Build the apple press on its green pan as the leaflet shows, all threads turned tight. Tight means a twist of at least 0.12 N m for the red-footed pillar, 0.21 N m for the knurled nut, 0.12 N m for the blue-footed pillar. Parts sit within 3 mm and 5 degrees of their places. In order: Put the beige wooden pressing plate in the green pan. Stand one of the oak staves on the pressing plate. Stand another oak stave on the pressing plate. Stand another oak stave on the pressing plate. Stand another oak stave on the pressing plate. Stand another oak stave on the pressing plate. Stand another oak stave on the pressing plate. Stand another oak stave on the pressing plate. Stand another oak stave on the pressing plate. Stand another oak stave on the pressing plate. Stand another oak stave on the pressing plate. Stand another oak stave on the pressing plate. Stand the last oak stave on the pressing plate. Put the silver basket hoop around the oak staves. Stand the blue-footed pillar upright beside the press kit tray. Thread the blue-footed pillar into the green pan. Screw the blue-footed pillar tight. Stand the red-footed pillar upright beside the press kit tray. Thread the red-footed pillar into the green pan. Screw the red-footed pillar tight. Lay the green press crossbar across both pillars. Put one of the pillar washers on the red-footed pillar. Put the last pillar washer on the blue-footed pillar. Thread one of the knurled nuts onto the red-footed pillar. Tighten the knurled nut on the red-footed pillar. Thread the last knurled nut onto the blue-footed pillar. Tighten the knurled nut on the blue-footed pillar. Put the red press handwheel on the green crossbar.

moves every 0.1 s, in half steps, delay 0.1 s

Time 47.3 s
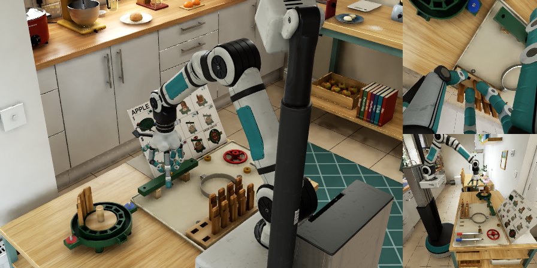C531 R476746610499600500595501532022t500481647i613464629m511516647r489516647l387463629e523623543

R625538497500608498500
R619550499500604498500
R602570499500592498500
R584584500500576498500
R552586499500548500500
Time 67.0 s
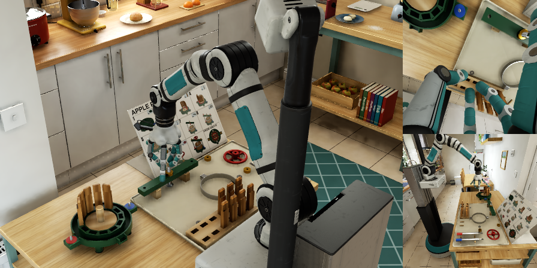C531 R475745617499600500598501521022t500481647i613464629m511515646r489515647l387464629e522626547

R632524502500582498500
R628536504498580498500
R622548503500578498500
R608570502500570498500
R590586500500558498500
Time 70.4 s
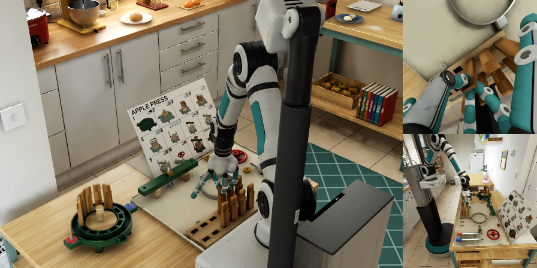C531 R519772618500600500572501430006t500489646i604466637m506509646r493509646l397466637e537628558

R448436493498472500500i497501502l506502504
R414448492500454500500l507502504
R388458490500440500500i497501501
R375470486500432500500
R371478486500432500500i497501502l503501501
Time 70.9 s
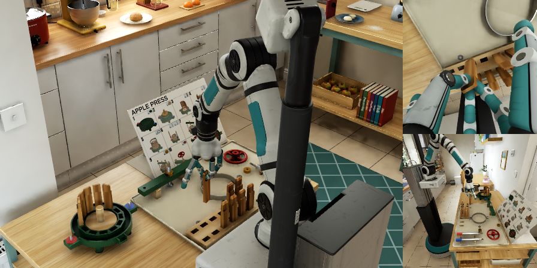C531 R502757616500600500590500456006t500489646i598468641m506509646r493509646l406469643e532623550

R371484486500434500500i495502503l503501501
R371486488498434502500
R369492488498434502500i498501501l502501501
R369496488500436502500i499500500
R371500488500438502500
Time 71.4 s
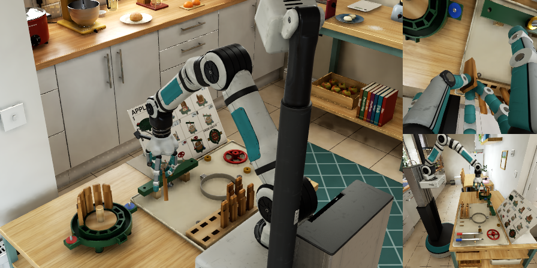C531 R466753613501600500598499518006t500489646i592470644m506509646r493509646l410471645e517630549

R371504488500440502500i498500501
R379514489500444502500
R392524490500450502500
R424530493500464502500
R464532497500482504500
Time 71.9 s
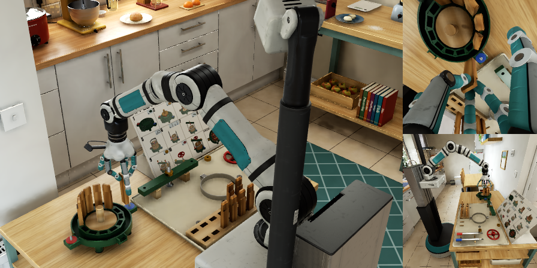C531 R432756610501600500575499566006t500489646i590470645m506509646r493509646l411471645e499645551

R494524499
hold
R504500500
R502498500
hold
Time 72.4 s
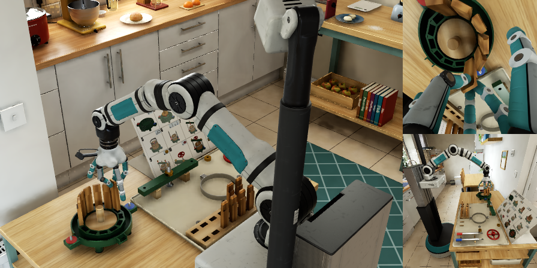C531 R427762610500600499570501572006t500489646i590470645m506509646r493509646l411471645e496650552

hold
hold
R506498501
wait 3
R502500500
R502504502
R502508500
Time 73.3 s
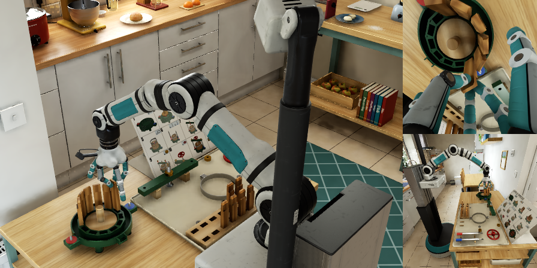C531 R427762610500600499570501572006t500489646i590470645m506509646r493509646l411471645e496650552

R502512500
R504520500
R504528500
R504524500m495490494r505490495
R502516498
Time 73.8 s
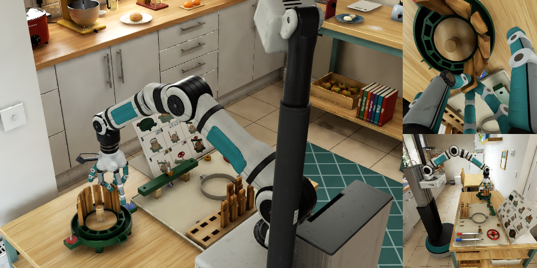C531 R427767610500600499570501572006t500489646i590470645m506509646r493509646l411471645e495653553

hold
hold
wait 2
Rt500506497m497495497r503495497
Rt500499500m500499500r500499500
Rm500501500r500501500
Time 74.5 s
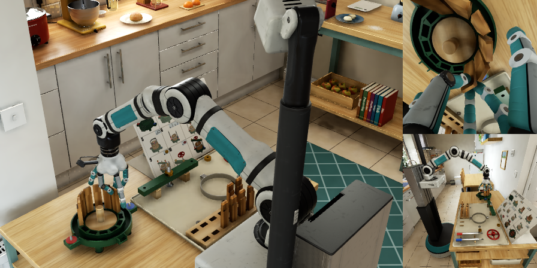C531 R427769610500600499570501572007t500489646i590470645m507509646r493509647l411471645e494654553

R504500500m501501500r499501500
Rt500500499
Rt500499499m501501499r499501499
Rt500495499i501500499m503504499r497504499l498499499
Rt500493500i512496493m504505500r496506500l488496493
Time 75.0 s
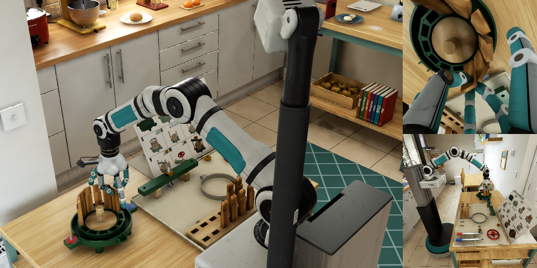C531 R427769610500600499570501572011t500486646i590470645m508511646r492511646l411471645e494654553

Rt500496501i516495490m503504501r497504501l487496492
Ri515495489l487496492
R502488500i511497492l489497493
R502474500i508498493l492497494
R514450499500504500500l493497494
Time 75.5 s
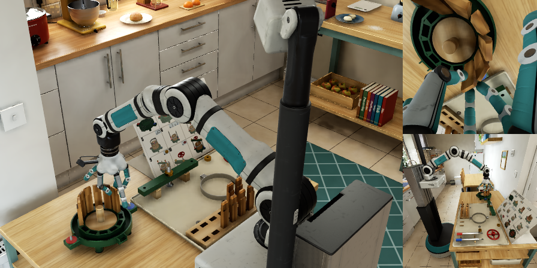C531 R427768610500600499570501572022t500481647i609464632m511515646r489516647l393466635e494654553

R534426497500512500500i502499498l495498495
R563416494500524500500i502499498
R591424490500538500500i504499496
R614440488500548498500l499500499
R624456487498552498500
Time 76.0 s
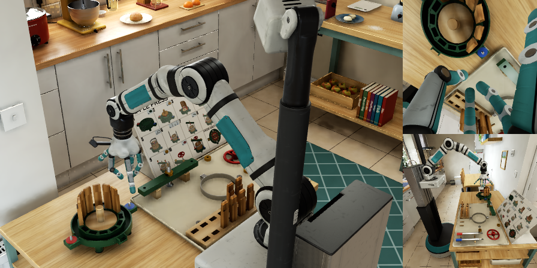C531 R442750608499600500584501555022t500481647i612464630m511515646r489516647l388463629e504638548

R628470488498556498500
R630482488500558498500
R632492486500560498500
R632502486500560500500
R632512486500562500500
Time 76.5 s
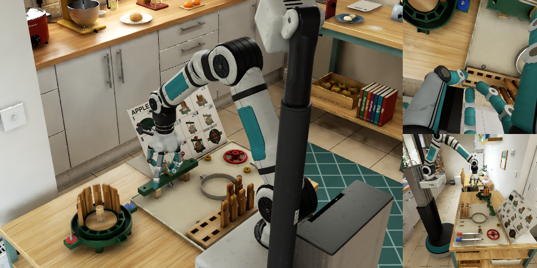C531 R476744605500600500600500504022t500481647i613464629m511515646r489516647l388463629e524621541

R630520486498564498500
R626532486498564498500
R620544487500562498500
R610562488500556498500
R593580489500550498500
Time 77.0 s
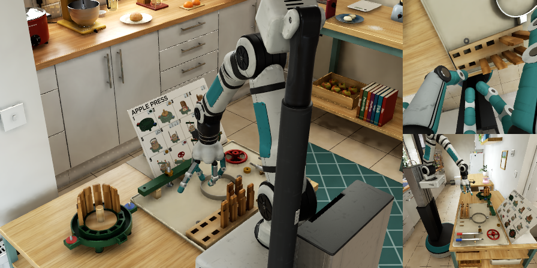C531 R510753601499600500585500448022t500481647i613464629m511515646r489516647l388463629e537616538

R567590492500536498500
R535584495500518498500
R512568497
R502548498
R500526498502500500500
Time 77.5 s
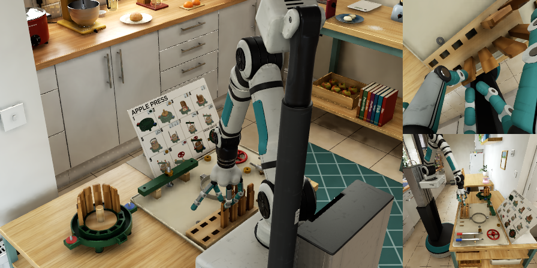C531 R522774600500600499572499430022t500481647i613464629m511515646r489516647l388463629e538623551

R502508498
R502500498
hold
hold
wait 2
R500498498
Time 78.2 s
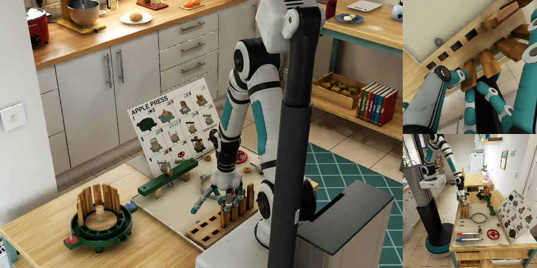C531 R521777600500600500572500430022t500481647i613464629m511515646r489516647l388463629e537625553

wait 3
Rt500503500m498498500r503496499
Rt500505500m497497500r503495499
Rt500505500m497496500r503495500
Rt500505500m497496500r503496500
Rt500505500m497496500r503496500
